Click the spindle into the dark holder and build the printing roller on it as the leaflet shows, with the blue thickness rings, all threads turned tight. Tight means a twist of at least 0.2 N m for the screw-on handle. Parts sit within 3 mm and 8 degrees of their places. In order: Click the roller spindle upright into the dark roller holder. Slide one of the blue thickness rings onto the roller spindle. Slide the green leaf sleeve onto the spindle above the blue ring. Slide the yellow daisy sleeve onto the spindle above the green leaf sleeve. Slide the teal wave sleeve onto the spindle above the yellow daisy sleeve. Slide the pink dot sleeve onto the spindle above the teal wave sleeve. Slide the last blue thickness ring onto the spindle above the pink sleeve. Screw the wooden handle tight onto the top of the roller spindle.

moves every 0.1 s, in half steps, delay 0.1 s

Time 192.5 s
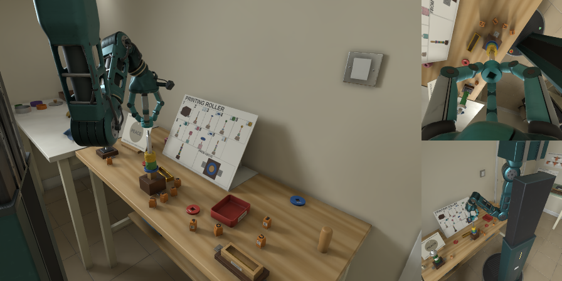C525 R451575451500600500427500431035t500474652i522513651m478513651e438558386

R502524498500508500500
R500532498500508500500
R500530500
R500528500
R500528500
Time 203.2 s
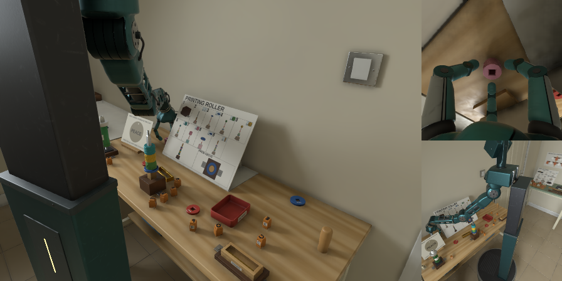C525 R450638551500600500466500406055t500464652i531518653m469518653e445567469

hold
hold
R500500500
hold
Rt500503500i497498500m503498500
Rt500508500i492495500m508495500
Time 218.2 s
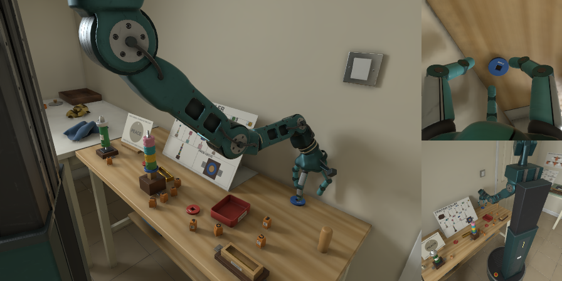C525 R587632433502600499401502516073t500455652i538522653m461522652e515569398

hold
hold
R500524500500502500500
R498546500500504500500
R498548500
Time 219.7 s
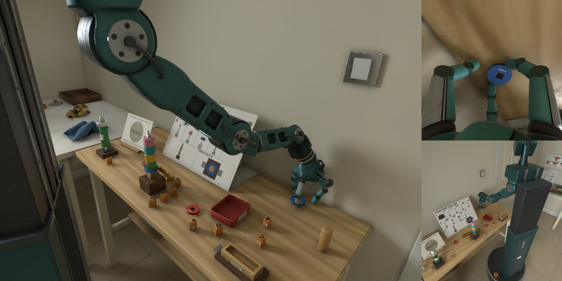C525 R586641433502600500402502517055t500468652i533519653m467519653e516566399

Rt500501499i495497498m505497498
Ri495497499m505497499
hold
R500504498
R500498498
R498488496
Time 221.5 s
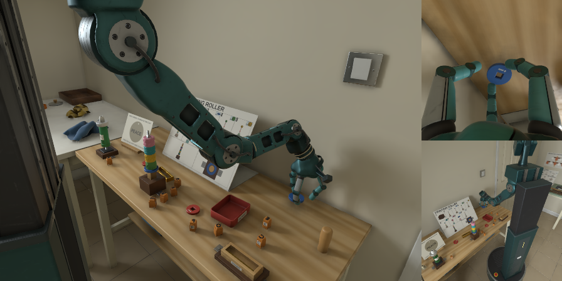C525 R583635430502600500402502517053t500469652i532519653m468518653e510574395

R500496500
R500484500e500484500
R500470498e500468500
R500456500e500456500
R500446498e500456500
R500446500e500456500
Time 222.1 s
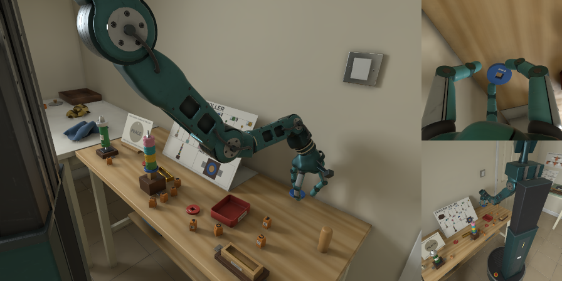C525 R583628430502600500402502517053t500469652i532519653m468518653e510566395

R500452500e500456500
R500458500e500456502
R500458500e500456500
R500456500e500456500
R500456500e500456500
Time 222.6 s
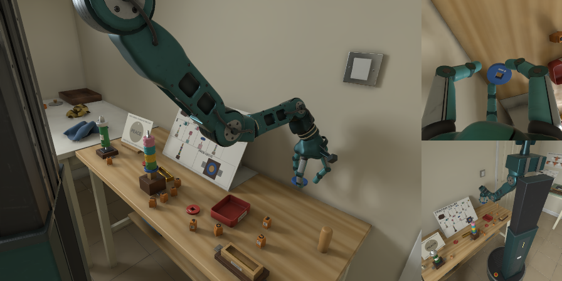C525 R583616430502600500402502517053t500469652i532519653m468518653e510555395

R500454500e500456500
R500458500e500456500
R500456500e500456500
R500456500e500456500
R500456500e500456500
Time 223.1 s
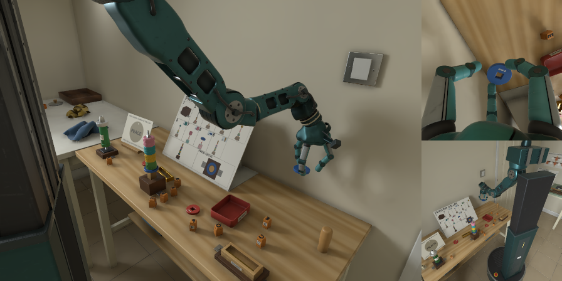C525 R583603430502600500402502517053t500469652i532519653m468518653e510544395

R500464500e500456502
R500476500e500462502
hold
hold
hold
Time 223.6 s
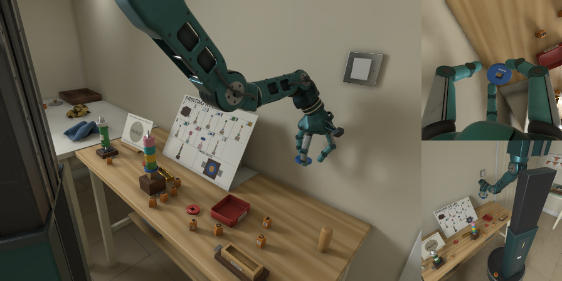C525 R583598430502600500402502517053t500469652i532519653m468518653e511537395

hold
hold
hold
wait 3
R474498513496498500500
R445494527494494502500
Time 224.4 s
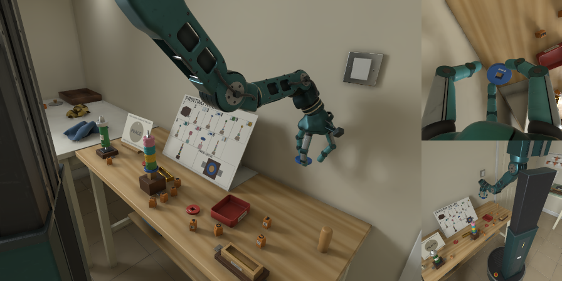C525 R582598430502600499401502517053t500469652i532519653m468518653e510537395

R409490544492488502500
R387486553492484504500
R373484557492484504500
R373482553492482504500
R371480549494482502500
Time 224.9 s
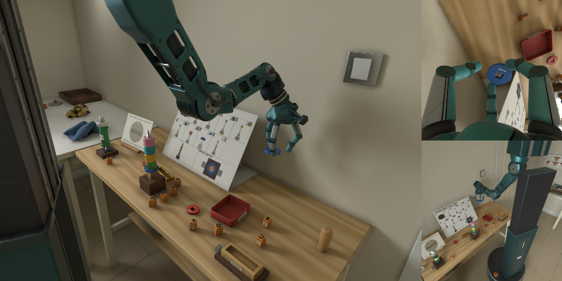C525 R554594443501600492400501504053t500469652i532518653m468518653e494545397

R369478545496480504500
R369476541498480504500
R367474537498480504500
R367472533500478502500
R365470531502476504500
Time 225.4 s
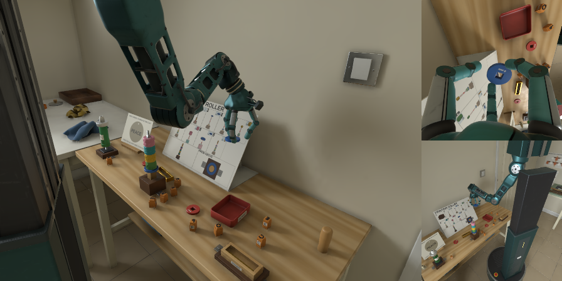C525 R520588453501600491401500486053t500469652i532518653m468518653e478549397

R367470527502476504500
R366470523504476504500
R364470517504476504500
R364468515506476506500
R364468511508474506500
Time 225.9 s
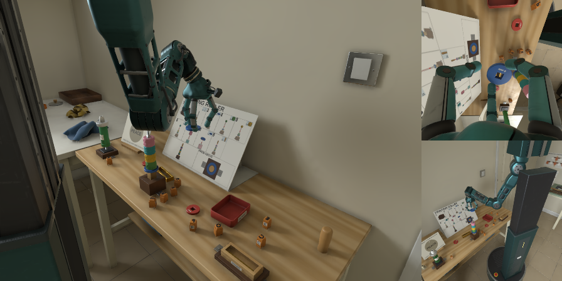C525 R483579458501600496407499463053t500469652i532518653m468518653e466551395

R364472505508474506500
R370486493506474504500
R382500485504474502500
R412512480502476502500
R444514481500482500500
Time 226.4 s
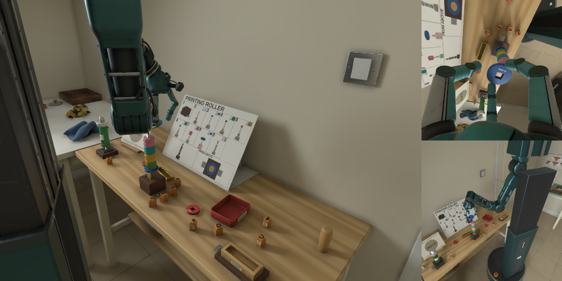C525 R456578456500600500416500445053t500469652i532518653m468518653e457552391

R474510489
hold
R500500502
R500500502
hold
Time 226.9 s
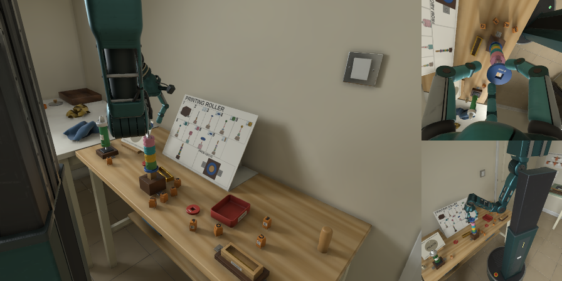C525 R452579455500600500419500442053t500469652i532518653m468518653e456553389

hold
hold
hold
hold
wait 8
R508508496500502500500
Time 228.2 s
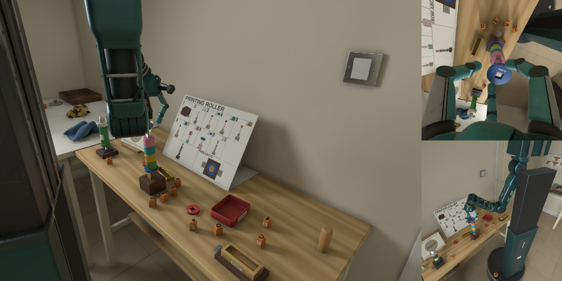C525 R452579455500600500418500442053t500469652i532518653m468518653e456553390

R514514492
R512514492500502500500
R506512496
R502514500
R500520500
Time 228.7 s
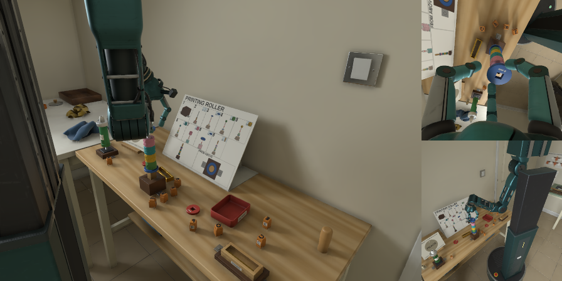C525 R454582453500600500418500443053t500469652i532518653m468518653e457554387

R500522500
R500522500
R500522500
R500520500
R500512500
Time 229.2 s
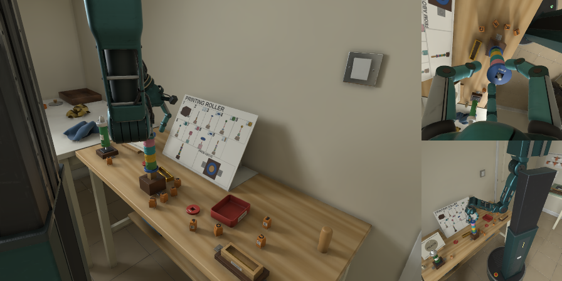C525 R454588454500600500418500443053t500469652i532519653m468518653e458554385

hold
R500502500
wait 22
Rm504498499
R500500500t500497500i498499499m502499499
Rt500492501i501501500m498501500
R500494500t500490501i503502500m497502500
R502468502500502502500i503502500m497502500
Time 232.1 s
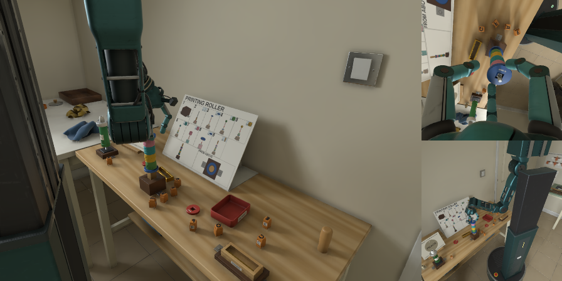C525 R454588453500600500418500443060t500462652i534519652m466519652e458554385

R512444502500506504500
R556454497500514508500
R602484490496522510500
R625514475492524508500
R627530465488522502500
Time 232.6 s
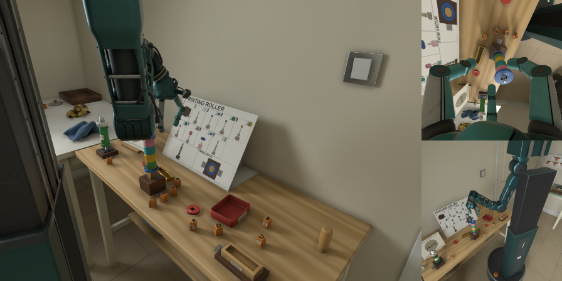C525 R471581452493600498411493455066t500459652i536521652m464521652e463554387

R625538455488520498500
R621538451488520496500
R617540447490518496500
R617542443492518496500
R617542441492518498500
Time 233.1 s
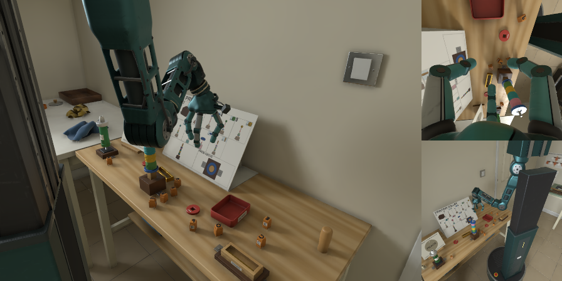C525 R502591439493599490405490471066t500459652i536521652m464521652e470556381

R617540437494518498500
R615538435494518496500
R610538431496518494500
R610536429496518494500
R608536425498516494500
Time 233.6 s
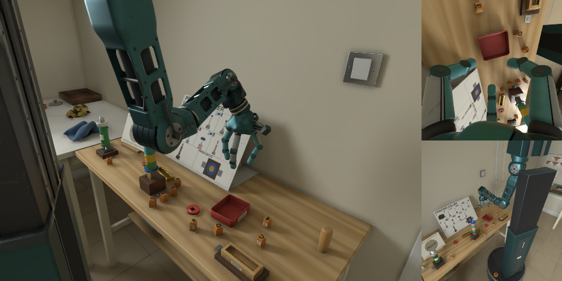C525 R530601422492599486401490488066t500459652i536521652m464521652e477555378

R610534423500516494500
R608532421502516494500
R608530419502516494500
R606530418502514492500
R606526418504514490500
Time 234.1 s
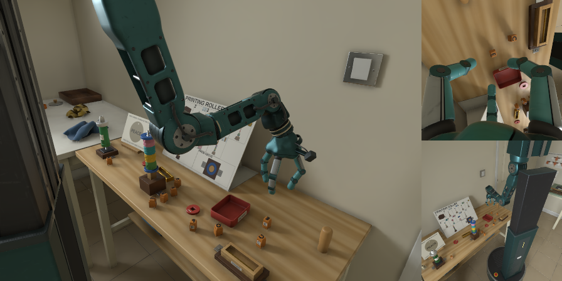C525 R561610399494599489400494503066t500459652i536521652m464521652e487554376

R602526416506514490500
R596526416508514490500
R588528422510512490500
R569528438512510492500
R547526457512506494500
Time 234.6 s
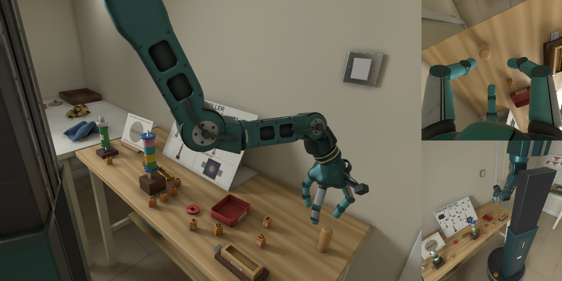C525 R581616382498600497401499513066t500459652i536521652m464521652e501549371

R526516479
hold
hold
hold
hold
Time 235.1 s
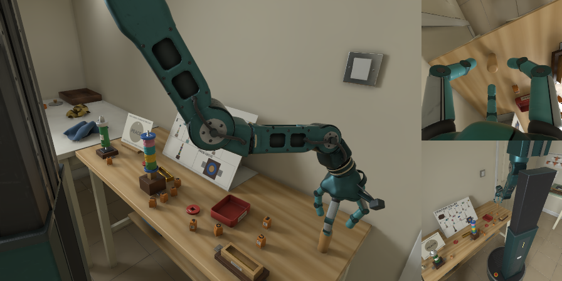C525 R584618379500600500401500514066t500459652i536521652m464521652e503548370

R496516506t500503500i498499500m502499500
R492534512t500505500i493496500m507496500
R494546510t500505500i496498500m504498500
R498548504500502500500t500505500i496498500m504498500
R500548500t500505500i496498500m504498500
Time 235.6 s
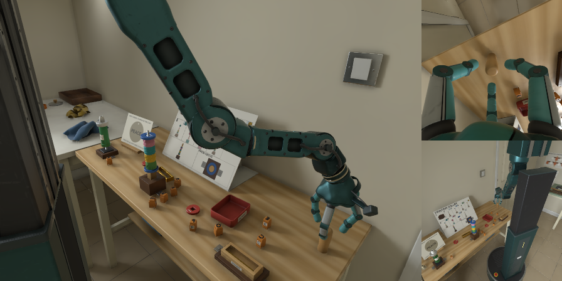C525 R583628381500600500401500515054t500465652i531518652m469518652e505547371

R502546500t500503499i496498499m504498499
R500538500t500510497i487492496m513492496
R500526500t500501500i498499500m501499500
Rt500507498i491495497m509495497
R500504500t500497502i505503502m495503502
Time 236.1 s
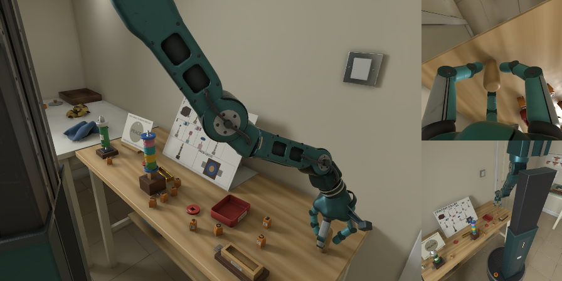C525 R583635381500600500401500515037t500472651i523513651m477513651e510544372

hold
R500500500
Rt500502500i499499501m501499501
Rt500509500i492496500m507496500
Rt500503499i497499499m502499499
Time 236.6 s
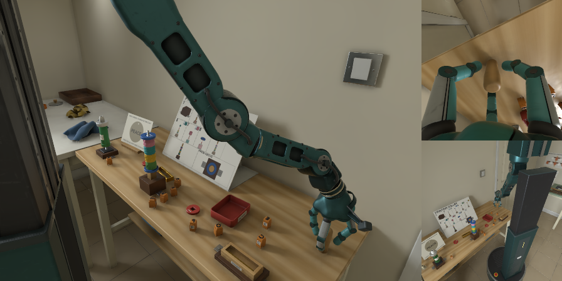C525 R583635381500600500401500515038t500473653i524514653m476514653e510544372

Rt500510496i488493495m512493495
Rt500504500i497498500m503498500
Rt500502501
Rt500501500i498499500m502499500
Rt500509495i486492493m513492493
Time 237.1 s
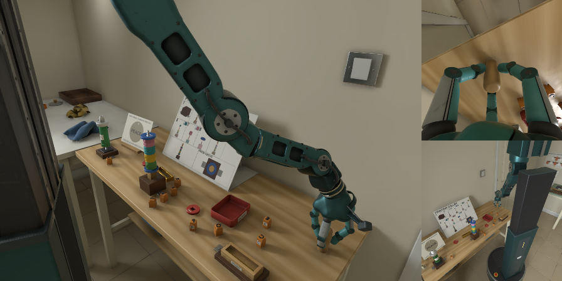C525 R583635381500600500401500515026t500479652i519511652m481511652e510544372

R500498500t500510495i485492492m514492492
R500488500t500510495i485492492m514492492
R500472504500498500500t500511495i484491491m515491492
R505452526498492500500t500512494m515491491
R507440556498486502500i484490490m516491491
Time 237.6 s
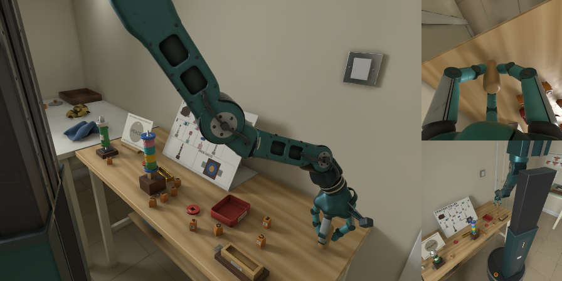C525 R584628384500600499401500512022t500481650i517510651m483510650e507546372

R510436588498480502500i483490490
R511438610500476502500t500512494m517490490
R509442616500474500500t500513494i482490489
R504446606500476500500i482489489m518489490
R502456584502480500500t500514493i481489488m518489489
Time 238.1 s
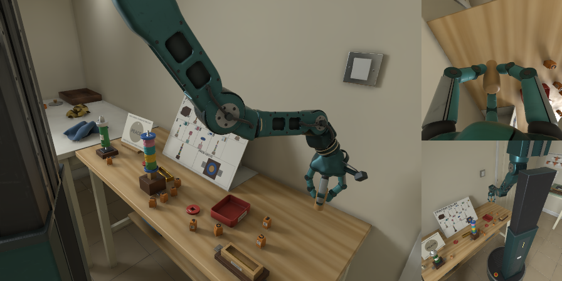C525 R585613410500600498400500491021t500481650i516509650m484509650e509543382

R501466562502486500500m519489489
R499482532t500516492i479488487m520488488
R500492510502498500500m521488487
R500500500t500516491i479487486m521487486
Rt500517491i478487485m522487486
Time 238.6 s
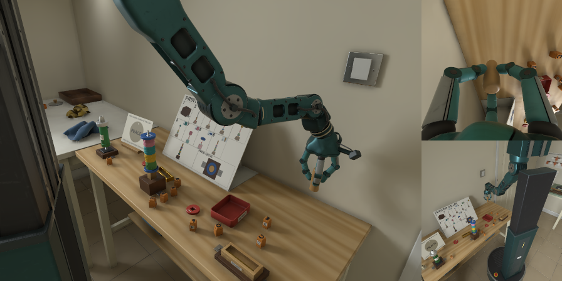C525 R585610416500600499401500486021t500481650i516509650m484509650e510541385

Ri478487485 B500500500
B495500502
B486500504
B474500504
B463500501
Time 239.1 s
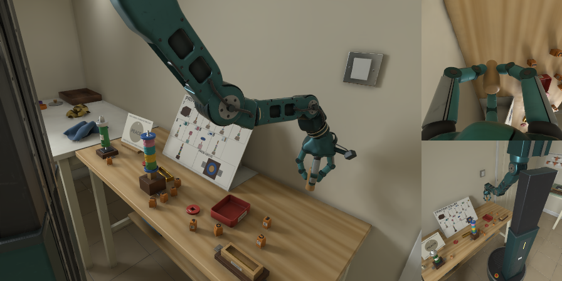C525 R580611418499600499401499484021t500481650i516509650m484509650e504541385

R492494496500500498500 B453501501
B446501503
B439501506
B434501510
B430501512
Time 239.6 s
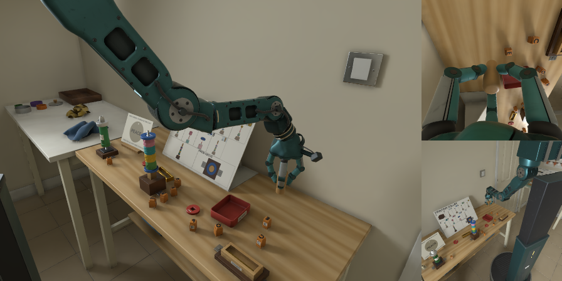C525 R551610411500600499402500481021t500481650i516509650m484509650e477541375

B428501514
B428500516
B430500517
B434500516
B439501514
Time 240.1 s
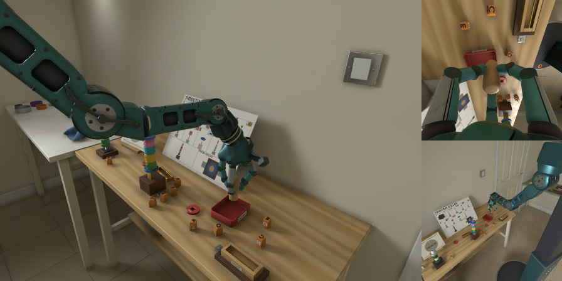C525 R512610401501600499403500475021t500481650i516509650m484509650e443541363

B446501514
Ri478486486m521486486 B454501513
Ri478486486m521486486 B464501512
Ri478486486m521486486 B474501509
R504502502i479486486m521486486 B485501506
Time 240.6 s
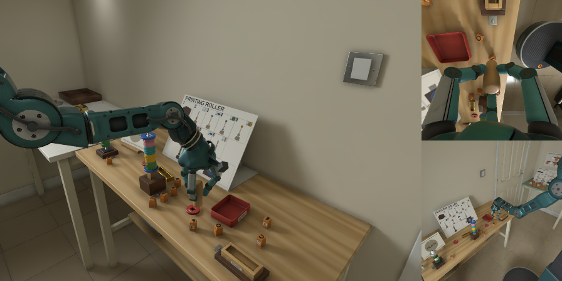C525 R492609395501600500404501472021t500481650i516509650m484509650e423541354

Ri479486486m521486486
Ri479486486m521486486
Ri479486486m521486486
Ri479486486m521486486
Ri479486486m521486486
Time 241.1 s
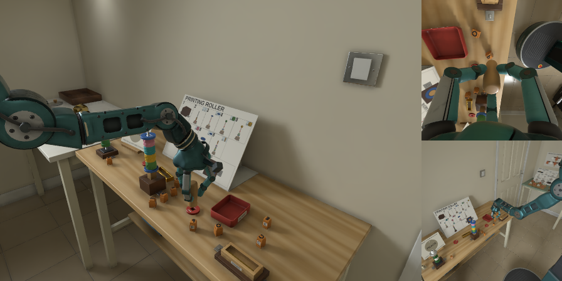C525 R492610396500600499404500472021t500481650i516509650m484509650e421541354

Ri479486486m521486486
Ri479486486m521486486
Ri479486486m521486486
Ri479486486m521486486
Ri479486486m521486486
